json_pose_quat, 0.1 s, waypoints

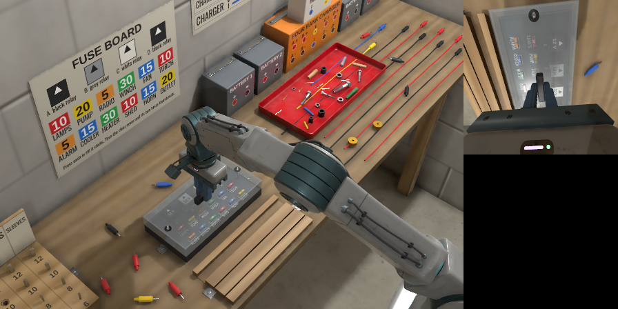R 659 -23 75, 0 -1 -100, 99 -14 0, 14. Base. Camera 124 705 1150, 37 -59 -72, -84 -54 1
{"arm": {"position": [0.659, -0.023, 0.075], "rotation": [0.003, 0.755, 0.656, -0.002], "gripper": 0.014}, "base": [0.000, 0.000, 0.000]}

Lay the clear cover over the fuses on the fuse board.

{"arm": {"position": [0.658, -0.022, 0.074], "rotation": [0.000, 0.753, 0.658, 0.001], "gripper": 0.043}, "base": [0.001, 0.000, 0.000]}
